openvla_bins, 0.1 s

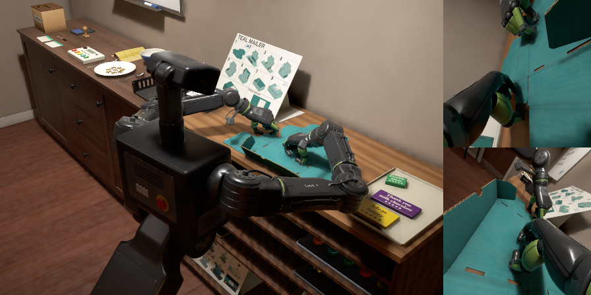R 257 43 1672, -10 76 65, -59 -57 57, 12, tips 17 27 104, 18 65 108, 6 43 75, -9 40 66, -21 39 60. L 181 -50 1835, 29 65 70, -92 -2 40, 12, tips 16 -27 108, 18 -65 108, 6 -43 74, -10 -40 66, -22 -39 59. Base. Camera 878, -1 -87 -50

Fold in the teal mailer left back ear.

128 128 128 128 128 128 49 128 128 128 128 128 128 128 128 128 128 128 128 128 128 128 128 128 128 128 128 128 31 128 128 128 128 128 128 128 128 128 128 128 128 128 128 128 128 128 128
